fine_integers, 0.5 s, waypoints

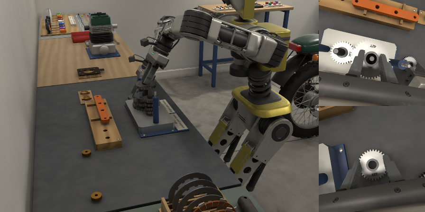R 439 -211 28, 50 2 -87, 2 -100 -1, 46. L 427 -37 154, 50 2 -87, 3 -100 0, 31. Base. Camera 710 1248 648, -23 -88 -42, -97 26 -1
43867,-21115,2785,-30232,-254,-8104,4646,42669,-3710,15404,-30230,-459,-8091,3071,0,0,0

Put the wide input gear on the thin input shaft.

43861,-21106,2761,-30233,-253,-8110,0,42610,-3766,13725,-30227,-454,-8114,0,2,1,0
